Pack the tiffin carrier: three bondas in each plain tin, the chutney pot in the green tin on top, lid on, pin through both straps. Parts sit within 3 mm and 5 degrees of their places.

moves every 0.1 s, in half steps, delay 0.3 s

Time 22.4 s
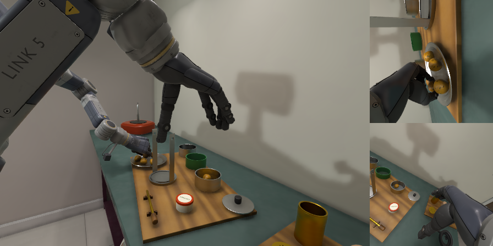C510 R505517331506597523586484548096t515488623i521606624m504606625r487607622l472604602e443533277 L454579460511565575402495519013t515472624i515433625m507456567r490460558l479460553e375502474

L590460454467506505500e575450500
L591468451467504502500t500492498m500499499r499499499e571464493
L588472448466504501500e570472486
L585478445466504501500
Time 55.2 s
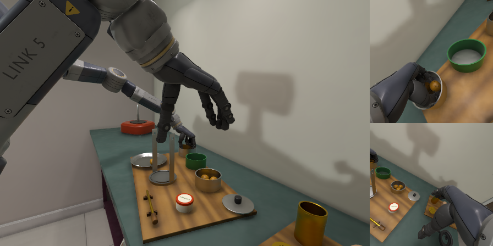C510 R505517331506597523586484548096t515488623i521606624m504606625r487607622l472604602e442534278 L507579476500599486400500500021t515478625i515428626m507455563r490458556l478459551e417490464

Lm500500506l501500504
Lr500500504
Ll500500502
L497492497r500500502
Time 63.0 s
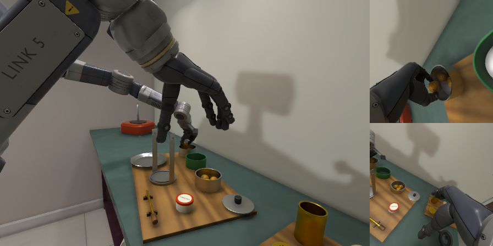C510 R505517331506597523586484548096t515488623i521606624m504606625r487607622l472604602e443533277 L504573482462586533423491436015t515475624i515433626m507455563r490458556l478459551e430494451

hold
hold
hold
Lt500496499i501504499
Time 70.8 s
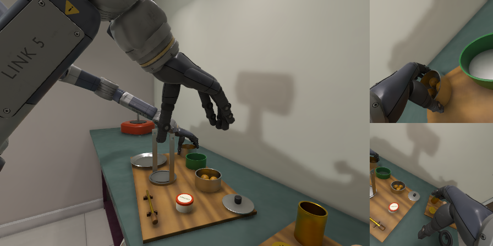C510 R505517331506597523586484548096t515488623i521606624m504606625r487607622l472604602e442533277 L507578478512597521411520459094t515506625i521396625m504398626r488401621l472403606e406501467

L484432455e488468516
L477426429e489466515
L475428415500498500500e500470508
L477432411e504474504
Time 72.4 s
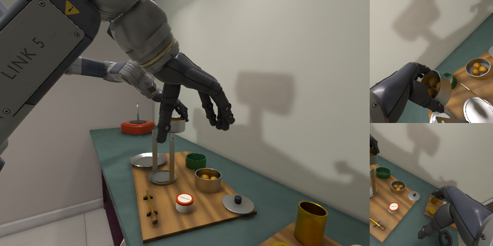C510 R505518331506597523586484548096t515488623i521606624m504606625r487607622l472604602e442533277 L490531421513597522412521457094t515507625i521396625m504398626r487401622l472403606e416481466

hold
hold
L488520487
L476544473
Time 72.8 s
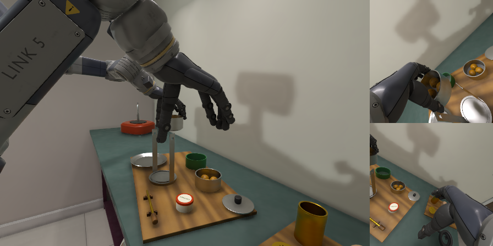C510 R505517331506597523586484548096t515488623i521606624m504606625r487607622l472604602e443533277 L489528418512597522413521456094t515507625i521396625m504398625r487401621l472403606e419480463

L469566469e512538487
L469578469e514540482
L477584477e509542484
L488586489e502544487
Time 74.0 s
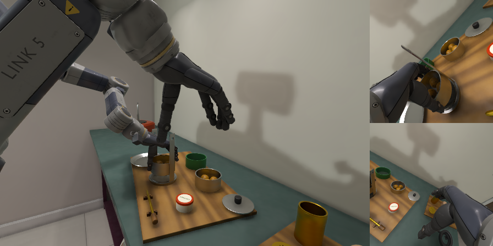C510 R505518331506597523586484548096t515488623i521606624m504606625r487607622l472604602e442533277 L482571411512597522412521456094t515507625i521397625m504398626r488401622l472403606e422501456

L497508500
L497502500
hold
hold
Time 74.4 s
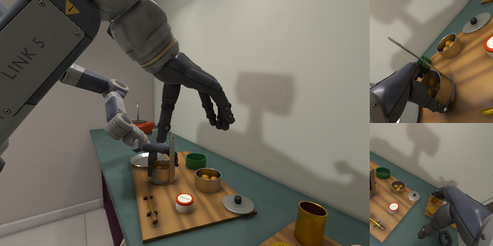C510 R505517331506597523586484548096t515488623i521606624m504606625r487607622l472604602e443533277 L482575411512597522413521456094t515507625i521397625m504398626r488401622l472403606e422504455

Lt501485503i499513503m500504500r500501500
Lt500495501i500504501m500502500
Lt500501500i500499500m500499500r500499500l500499500
Lt500501499i500498499m500498500r500498500l500498499
Lt500502499i500497499m500496499r500497500l500497498
Lt500503499i500497498m500496498r500495500l500495498
Lt500510496i500493496m500492496r500488496l500488493
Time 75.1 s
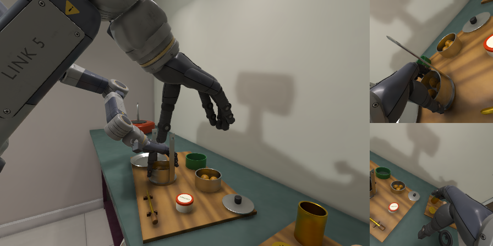C510 R505517331506597523586484548096t515488623i521606624m504606625r487607622l472604602e443533277 L482575410512597522412521456096t515509624i521396625m504398626r488401622l472403606e421504455

Lt500509496l500490494
Li500496498m500495498
Lt500502499l499497498
hold
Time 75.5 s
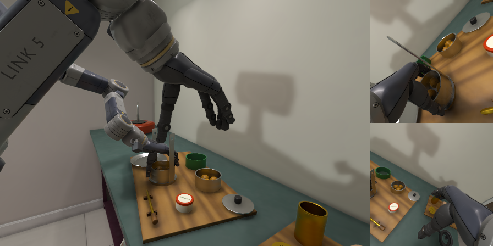C510 R505517331506597523586484548096t515488623i521606624m504606625r487607622l472604602e443533277 L482575410512597522412521456096t515513622i521391622m504392624r488394621l473397603e422504455

hold
L497472500t500501499i500499499m500498499r500498499l500498498
L499442501e501472513
L499416501e503456516
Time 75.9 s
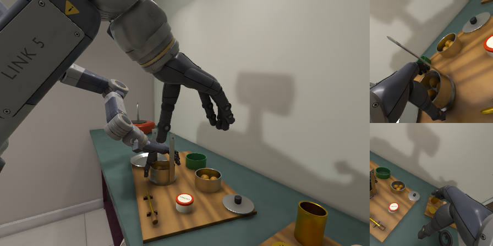C510 R505517331506597523586484548096t515488623i521606624m504606625r487607622l472604602e443533277 L482575410512597522412521456096t515519620i521387620m504387622r488387618l472390599e422504455

L497400500e503452516
L499394499e503450516
L500398497e507450510
L509420489503500500500e517462495
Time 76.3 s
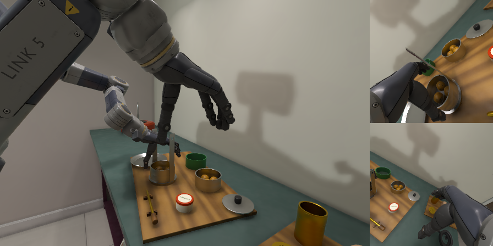C510 R505517331506597523586484548096t515488623i521606624m504606625r487607622l472604602e442533277 L482564411512597522413521456096t515520619i521387619m504386621r487385617l473391599e422499457

L523450477506502497500e531474478
L547494463507502496500
L569532457506502495500
L581550462506504495500
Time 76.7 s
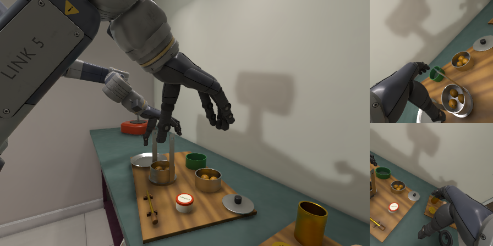C510 R505517331506597523586484548096t515488623i521606624m504606625r487607622l472604602e442533277 L483543410512597522412521457096t515520619i521386619m504385621r487385617l473391599e424489459

L588550475503506495500e534520448
L590550487500508497500e525514459
L588550496497508500500e519520461
L583550503494510503500e515524465
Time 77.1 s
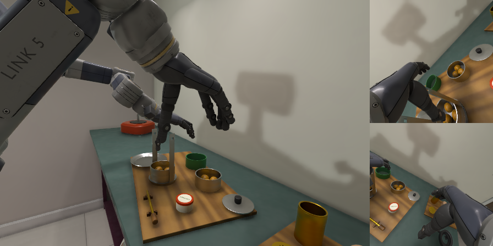C510 R505518331506597523586484548096t515488623i521606624m504606625r487607622l472604602e443533277 L497547402516595527412526459096t515520619i521386619m504385621r487385617l473391599e433491448

L576548507493510504500e512518471
L555538507494508503500
L531524505494506503500
L513512502
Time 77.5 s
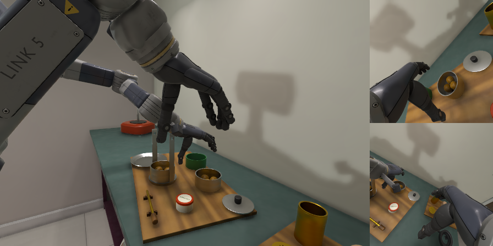C510 R505517331506597523586484548096t515488623i521606624m504606625r487607622l472604602e442533277 L517558400516596524410524464096t515520619i521386619m504385621r487385617l473391599e438495439

hold
hold
hold
L499500501
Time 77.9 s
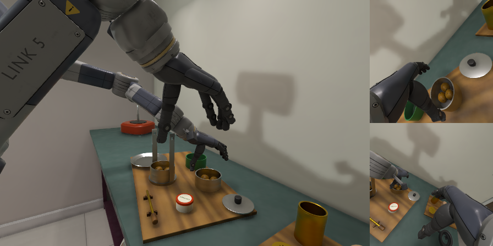C510 R505517331506597523586484548096t515488623i521606624m504606625r487607622l472604602e443533277 L525565400514597520408520468096t515520619i521386619m504385621r487385617l473391599e439497435

hold
L499512501
L497532503
L496546501
L497546500
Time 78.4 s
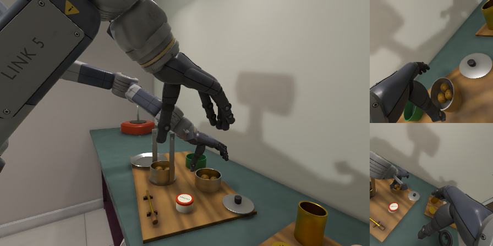C510 R505518331506597523586484548096t515488623i521606624m504606625r487607622l472604602e443533277 L525565400515597520408521468096t515520619i521386619m504385621r487385617l473391599e439497435

L497538500e501512486
L496532501
L499520501
L497508500
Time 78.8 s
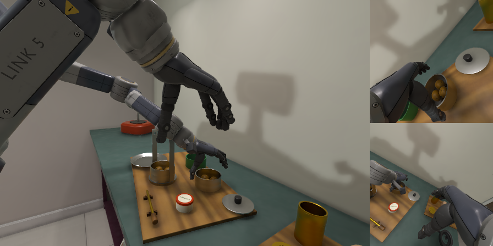C510 R505518331506597523586484548096t515488623i521606624m504606625r487607622l472604602e443533277 L525573400515597520408520468096t515520619i521386619m504385621r487385617l473391599e439502433

hold
hold
hold
hold
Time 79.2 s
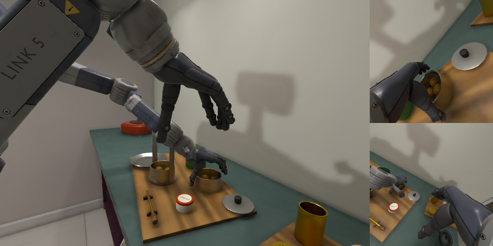C510 R505517331506597523586484548096t515488623i521606624m504606625r487607622l472604602e443533277 L525578400515597520408521468096t515520619i521386619m504385621r487385617l473391599e439504431

Lt500496502i500503502m500505502r500504503l499507505
Lt500489506i500510506m500513505r500512504l499508505
Lt500489505i500511505m500512504r500513504
Lt500490503i500512504m500510502r500511502l500504502
Lt500499501i500499500m500501501r500504501l500499500
Lt500492502i499502501m500503501
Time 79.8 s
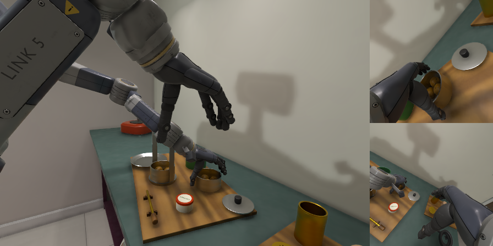C510 R505518331506597523586484548096t515488623i521606624m504606625r487607622l472604602e443533277 L525578400515597520408521468096t515516621i521390622m504391623r488390620l472398603e439504431

Lt500483503i499507502m500505501
Lt500479503i499512502m500506500
L499500501i500511502m500506500
Lt500477503i500516504m501513500r500505500l500504502
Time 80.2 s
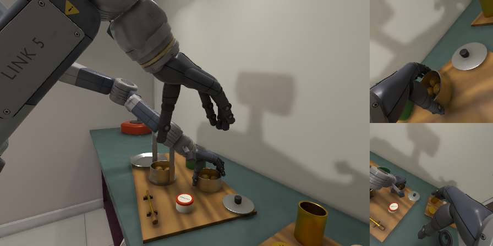C510 R505518331506597523586484548096t515488623i521606624m504606625r487607622l472604602e443533277 L525578400515597520408521468096t515509624i521394624m504398626r488400622l472401605e439504431

hold
Li499515504
hold
L496496501
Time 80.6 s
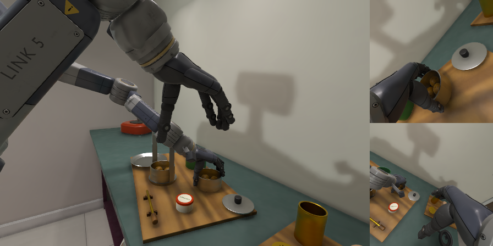C510 R505517331506597523586484548096t515488623i521606624m504606625r487607622l472604602e443533277 L525578400515597520408521468094t515506624i522397625m504398625r488400622l472401605e439504431

L496472504
L494442508
L485416522500498500500e495460539
L475404538e486450556
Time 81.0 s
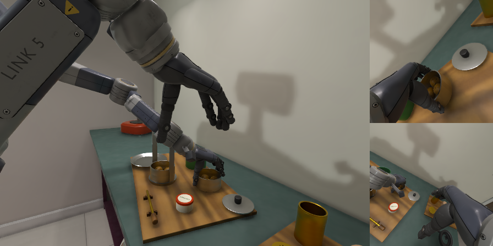C510 R505518331506597523586484548096t515488623i521606624m504606625r487607622l472604602e443533277 L525578400515597520408521468094t515508624i522397625m504400626r487402622l472404607e439503431

L465404548500496500500e475450565
L456410553500496500500e470458562
L447416552500496500500e461454564
L438420548500496500500
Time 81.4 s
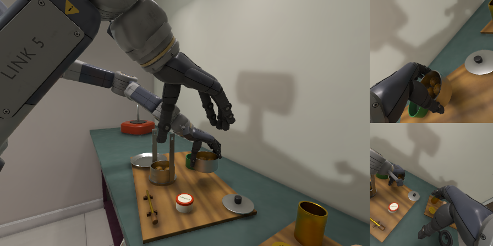C510 R505518331506597523586484548096t515488623i521606624m504606625r487607622l472604602e442533277 L521560406515597520408521466094t515508624i522397625m504400626r487403622l472404607e437496441

L427426536501494501500
L419430524500494500500
L414440509499492501500e463466536
L419450497500492503500e478470520
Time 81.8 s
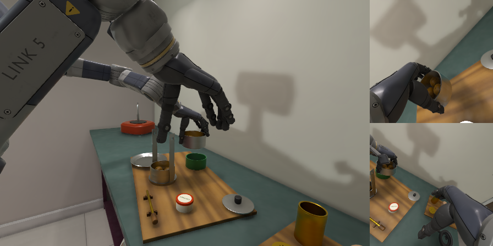C510 R505518331506597523586484548096t515488623i521606624m504606625r487607622l472604602e443534277 L509542417514597521409521463094t515508624i522397625m504400626r487403622l472404607e428486455

L438464491501492501500e490484509
L461478492500494500500i498514503m500510500e496490504
L482488495
L493494498
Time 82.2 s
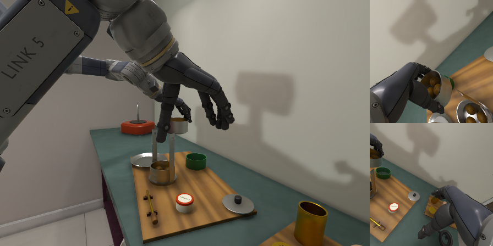C510 R505517331506597523586484548096t515488623i521606624m504606625r487607622l472604602e443533277 L492530419513597521411521459094t515508624i522397625m504400626r487403622l472404607e420479463

hold
hold
L488520487
L477544475499500499500
L469564469e514540485
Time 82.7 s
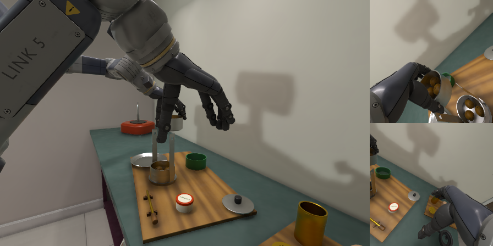C510 R505518331506597523586484548096t515488623i521606624m504606625r487607622l472604602e442533277 L489529418512597521412521457094t515508624i521397625m503400626r487403622l472404607e419478464

L469576469e515540484
L479582479e511542485
L489580491e505540488
L495572497e501540489
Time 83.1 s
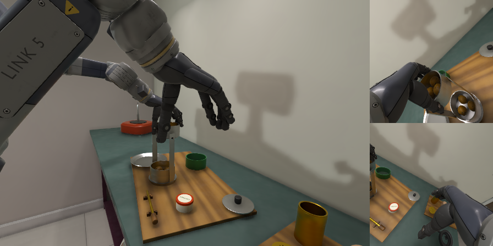C510 R505517331506597523586484548096t515488623i521606624m504606625r487607622l472604602e443533277 L485537414513597521412521457094t515508624i521397625m503400626r487403622l472404607e421483462

L496562498e499536490
L497544500e500524492
L497528500e502510496
L497518500
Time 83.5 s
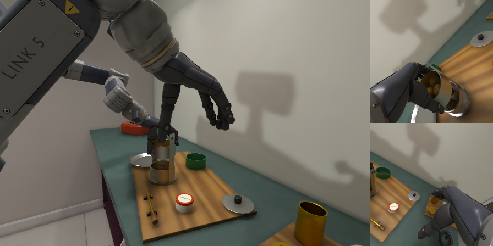C510 R505517331506597523586484548096t515488623i521606624m504606625r487607622l472604602e442533277 L482555411513597521412521457094t515508624i521397625m503400626r487403622l472404607e422492459

L497516500
Lt500477503i499512503m501511500r501503501
hold
hold
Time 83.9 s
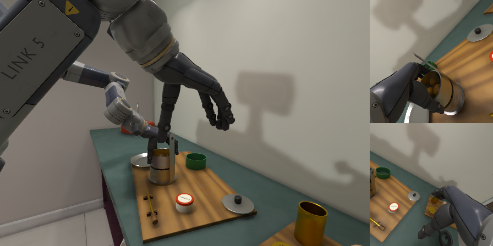C510 R505518331506597523586484548096t515488623i521606624m504606625r487607622l472604602e442533277 L482563411513597521412521457094t515508624i521397625m503400626r487403622l472404607e422496458

Lr501501500
L497500500t500483503i499510502m501508500
Lt500494501i500503501m500503500
Lt500501500i500499500m500499500r500499500l500499500
Lt500502499i500498499m500498500r500498500l500498499
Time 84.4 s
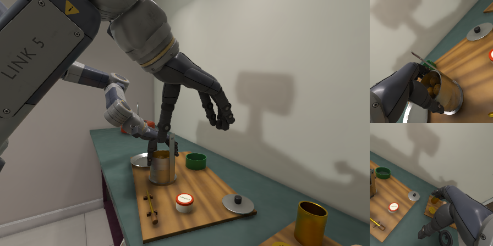C510 R505517331506597523586484548096t515488623i521606624m504606625r487607622l472604602e442533277 L482564411513597521412521457095t515508624i521396625m503400626r487403622l472404607e422497458

Lt500502499i500497498m500497500r500497500l500497499
Lt500502500i500495498m500496500r500496500l500496498
Lt500510495i500489493m500490496r500487496l500489494
Lt500508496i500488492
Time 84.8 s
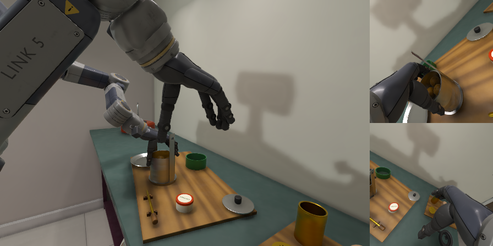C510 R505517331506597523586484548096t515488623i521606624m504606625r487607622l472604602e442533277 L482564411513597521412521457096t515511623i521395624m503398626r487401622l472404606e422497458

Li500495497m501494497
Li500501501r500497499l500496497
hold
Ll499497497
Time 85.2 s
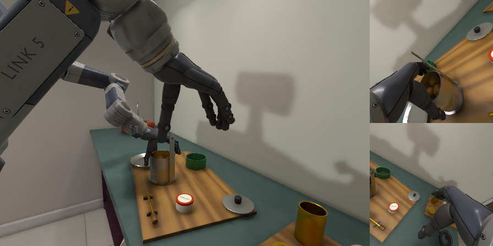C510 R505518331506597523586484548096t515488623i521606624m504606625r487607622l472604602e442533277 L482564411513597521412521457096t515519619i521385618m503389622r487389619l472393601e422497458

Lt500499500
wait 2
L500470500t500502499i500499499m500498498r500498499l500496497
L500438500
L497414500m500498499e502456511
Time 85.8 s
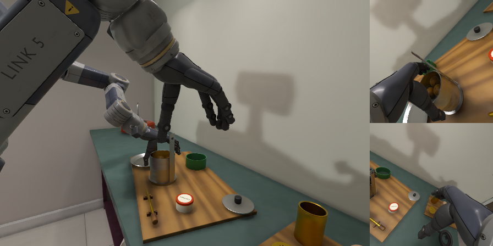C510 R505517331506597523586484548096t515488623i521606624m504606625r487607622l472604602e442533277 L482564411513597521412521457096t515518619i521388620m504388622r487387618l472392600e422497458

L499404501i500499500l499497498e502448511
L509414510503504497500e497452511
L523440523504508496500e488460516
L544486541507514496500e479482519
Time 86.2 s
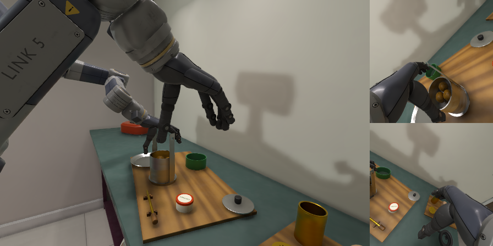C510 R505518331506597523586484548096t515488623i521606624m504606625r487607622l472604602e443533277 L482550411513597521412521457096t515520618i521387620m504385620r487385617l472390598e422491459

L562526557507520496500e472494523
L569548565506524497500e472502520
L570552566506526497500e475506517
L566554565504528502500
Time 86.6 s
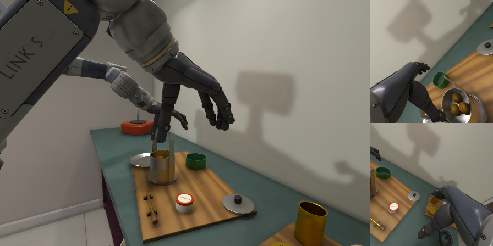C510 R505517331506597523586484548096t515488623i521606624m504606625r487607622l472604602e442533277 L490542417517596524410525465096t515520618i521386620m504385621r487385617l472388597e420483463

L563558564501530504500
L556558563496528504500e496510501
L548556557493522504500e510500493
L534542542493516504500e513500491
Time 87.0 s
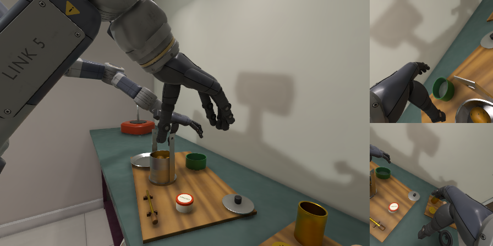C510 R505517331506597523586484548096t515488623i521606624m504606625r487607622l472604602e443534277 L505553431521595523404524485096t515520618i521386620m504385621r487385617l471388597e415484466

L523526525494510503500e513500491
L509512513e510500493
L501504504499500499500
hold
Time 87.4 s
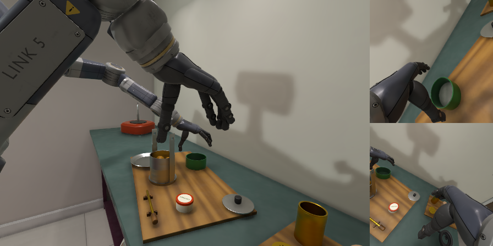C510 R505517331506597523586484548096t515488623i521606624m504606625r487607622l472604602e442533277 L515563442520597516402521498096t515520618i521386620m504385621r487385617l471388597e416484466

hold
L497522497
L497544497
L499548499
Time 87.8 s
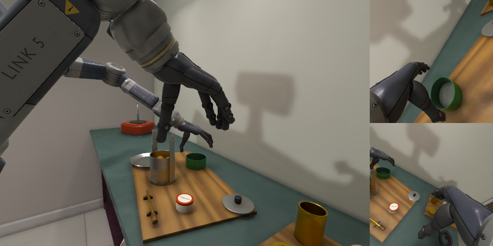C510 R505517331506597523586484548096t515488623i521606624m504606625r487607622l472604602e443534277 L516565443520597514402521499096t515520618i521386620m504385621r487385617l471388597e416484465

L499542499
L497534500
L497526500
L497514500e509506492
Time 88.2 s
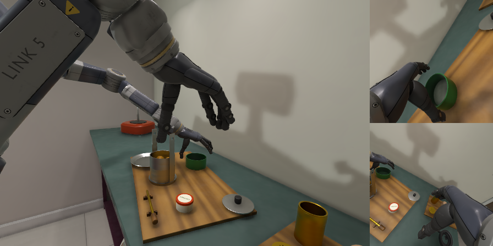C510 R505517331506597523586484548096t515488623i521606624m504606625r487607622l472604602e443533277 L516573443520597514402521498096t515520618i521386620m504385621r487385617l471388597e416491464

Le509496495
hold
hold
Lt500497502i500505503m500504503r500505503l500503502
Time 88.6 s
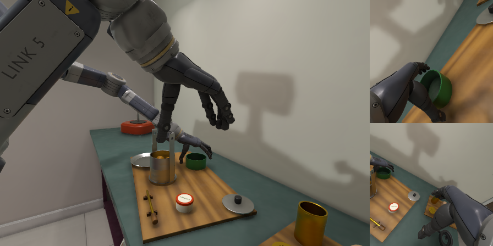C510 R505517331506597523586484548096t515488623i521606624m504606625r487607622l472604602e443533277 L516578443520597514402521498096t515520618i521386620m504385621r487385617l471388597e416496463

Lt500490506i500513506m500512505r500513504l501510507
Li500514505m500513504r500513504
Lt500489504i500512503m500512502r500511502l500510506
Lt500497500i500497499m500501500r500503501l500504502
Lt500492502i500499500m500500501
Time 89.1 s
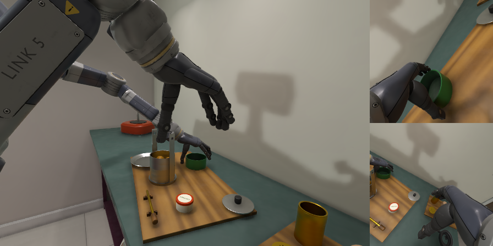C510 R505517331506597523586484548096t515488623i521606624m504606625r487607622l472604602e442533277 L516578443520597514402521498096t515515622i521394624m504393624r487394621l472394601e417495463

Lt500485503i499506502m500502501r500499500
Lt501479504i499511503m500505501
L499500499t501481503
Lt501478504i500516504m500509500r500505500l500503502
